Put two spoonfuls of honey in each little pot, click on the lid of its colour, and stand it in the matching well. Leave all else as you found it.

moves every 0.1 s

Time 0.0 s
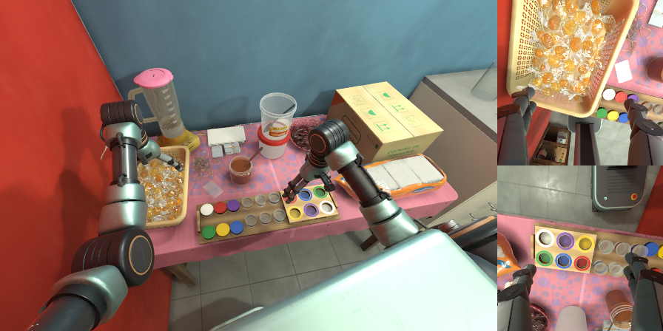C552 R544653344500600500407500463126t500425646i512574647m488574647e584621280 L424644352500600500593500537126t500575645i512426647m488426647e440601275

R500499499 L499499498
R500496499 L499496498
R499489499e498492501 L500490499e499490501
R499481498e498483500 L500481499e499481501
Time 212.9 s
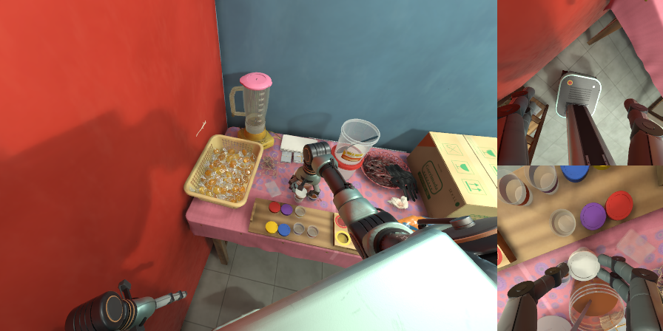C552 R552696369500600499414500551040t500476645i512533646m488532646e567621293 L435684265515598512583481552126t500575645i512426647m488426647e458625185

hold
hold
R500499498
hold
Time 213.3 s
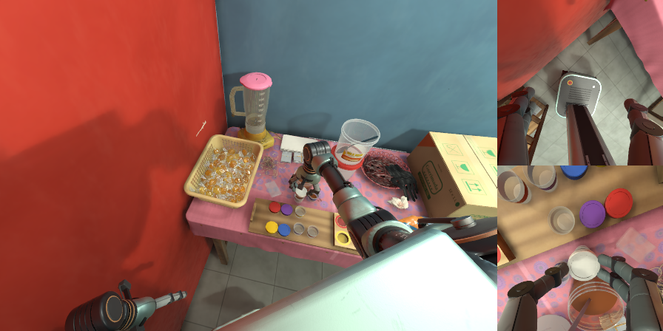C552 R552696370500600499414500552040t500476645i512533646m488532646e567621294 L435684265515598512583481552126t500575645i512426647m488426647e458625185

hold
hold
R500502500
R501505501501500500500
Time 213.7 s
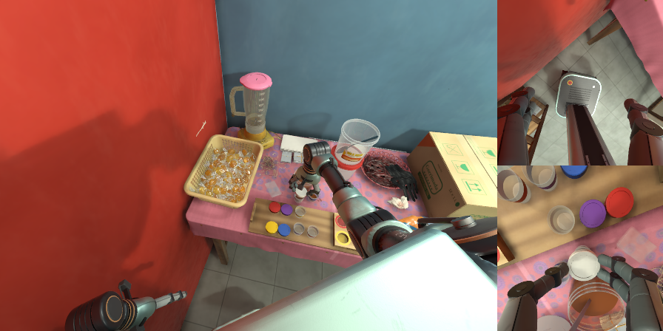C552 R553697370500600499414500552040t500476645i512533646m488532646e567621294 L435684265515598512583481552126t500575645i512426647m488426647e458625185

R501506501
R501506500
R500507500
R500509499
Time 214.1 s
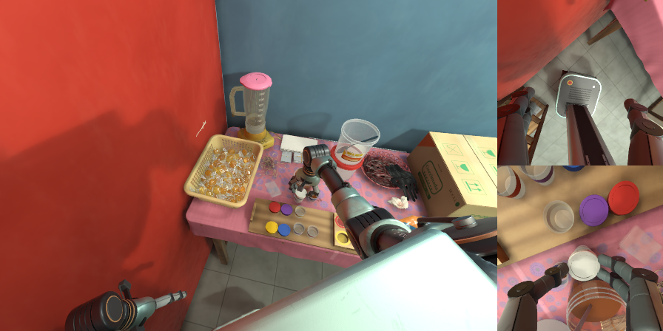C552 R553701371500600500414500552040t500476645i512533646m488532646e566621295 L435684265515598512583481552126t500575645i512426647m488426647e458625185

R500508499
R500506499
R500504499
R500504499
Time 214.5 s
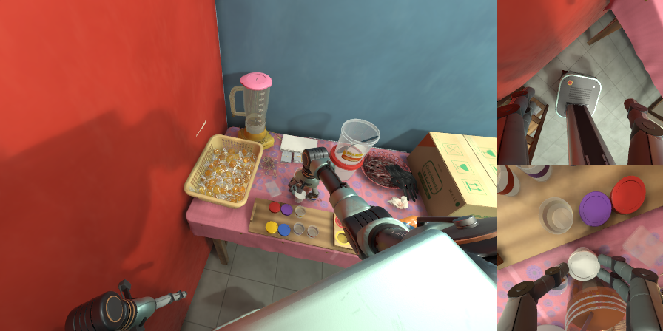C552 R553704370500600500414500552040t500476645i512533646m488532646e565621295 L435684265515598512583481552126t500575645i512426647m488426647e458625185

hold
R499500499
hold
hold
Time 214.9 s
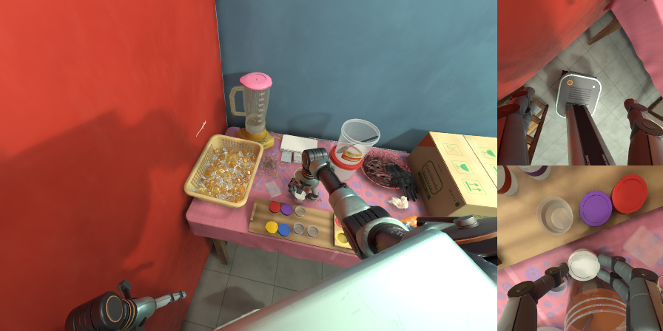C552 R553704370500600500414500552040t500476645i512533646m488532646e564621296 L435684265515598512583481552126t500575645i512426647m488426647e458625185

hold
hold
R500502499
R500504499
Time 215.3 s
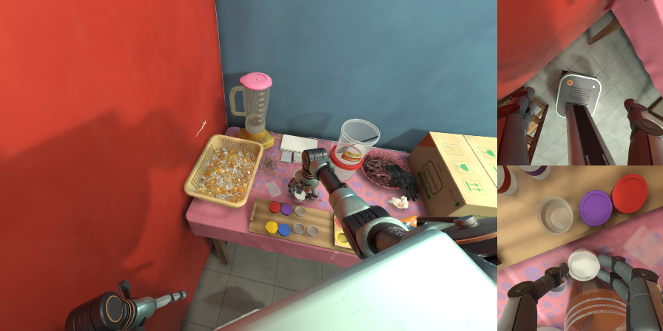C552 R553705371500600500414500552040t500475645i512533646m488532646e564621296 L435684265515598512583481552126t500575645i512426647m488426647e458625185

R500506499
R500509498
R500510498
R500510498
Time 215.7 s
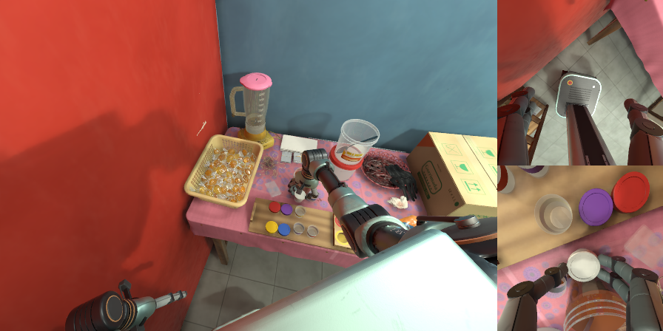C552 R553705372500600501414499551040t500475645i512533646m488532646e564620298 L435684265515598513583481552126t500575645i512426647m488426647e458625186

R500510498
hold
hold
hold
